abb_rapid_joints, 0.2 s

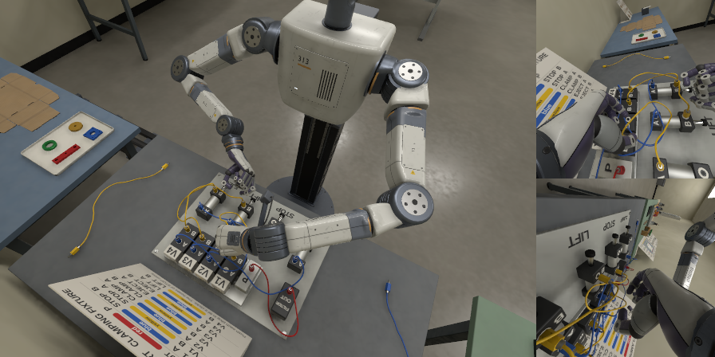R joints 20 57 -59 133 2 -31 -30, 445 -99 123, 89 5 -45, -10 99 -7, 17, tips 17 24 106, 17 69 108, 6 43 74, -10 40 64, -22 39 59. L joints 71 24 -77 73 102 -60 -19, 574 -8 149, -31 -14 -94, -43 90 0, 21, tips 15 -22 124, 15 -72 125, 6 -43 74, -10 -40 67, -22 -39 60. Torso joints 765. Base. Camera 814 210 897, -51 -26 -82, -50 87 3
T_ROB_R: MoveAbsJ [19.6,56.6,-59.5,133.1,1.6,-31.2,-29.8], vmax, fine, tool0;
T_ROB_R: g_MoveTo 17.2;
T_ROB_R: Set_thumb [17.4,24.2,106.2];
T_ROB_R: Set_index [17.1,69.5,108.0];
T_ROB_R: Set_middle [6.4,43.4,73.8];
T_ROB_R: Set_ring [-10.1,40.0,64.4];
T_ROB_R: Set_little [-21.7,39.3,59.3];
T_ROB_L: MoveAbsJ [70.9,23.8,-77.3,73.4,102.0,-59.8,-18.6], vmax, fine, tool0;
T_ROB_L: g_MoveTo 20.9;
T_ROB_L: Set_thumb [15.1,-21.7,124.0];
T_ROB_L: Set_index [15.3,-71.7,125.4];
T_ROB_L: Set_middle [6.0,-43.4,74.5];
T_ROB_L: Set_ring [-10.1,-39.9,66.5];
T_ROB_L: Set_little [-21.5,-39.3,59.7];
Set_torso [764.9];
Set_base [0.0,0.0,0.0];

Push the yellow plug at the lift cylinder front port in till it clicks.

T_ROB_R: MoveAbsJ [39.4,65.2,-70.1,132.7,29.6,-25.9,-39.4], vmax, fine, tool0;
T_ROB_R: g_MoveTo 17.4;
T_ROB_R: Set_middle [6.4,43.4,73.9];
T_ROB_R: Set_ring [-10.1,40.0,65.3];
T_ROB_R: Set_little [-20.8,39.1,59.3];
T_ROB_L: MoveAbsJ [70.7,25.5,-79.6,82.2,99.2,-56.7,-11.9], vmax, fine, tool0;
T_ROB_L: g_MoveTo 21.1;
T_ROB_L: Set_thumb [14.7,-20.6,124.7];
T_ROB_L: Set_index [14.7,-72.0,125.2];
T_ROB_L: Set_middle [5.9,-43.4,74.4];
T_ROB_L: Set_ring [-10.0,-40.0,67.1];
T_ROB_L: Set_little [-21.3,-39.3,59.8];
Set_torso [762.9];
Set_base [0.0,0.1,0.0];
